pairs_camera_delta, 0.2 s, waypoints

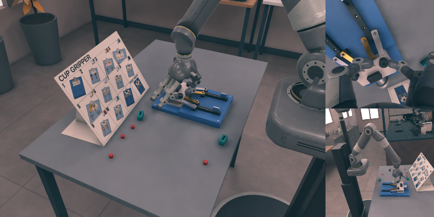R 82 -55 1185, 0 79 62, -87 31 -39, 34, tips 0 -28 158, 30 125 156, 0 30 161, -30 122 159. Base. Camera 750, 0 -79 -61

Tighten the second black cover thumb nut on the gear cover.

position x=+0 y=-7 z=+9 rotation rx=+0.0 ry=+0.3 rz=+0.2 grip=-15 thumb thumb_x=+0 thumb_y=+0 thumb_z=+0 index index_x=+0 index_y=+0 index_z=+0 middle middle_x=+0 middle_y=-7 middle_z=-2 ring ring_x=+0 ring_y=+4 ring_z=-4 | base forward=+0 left=+0 turn_left=+0.0
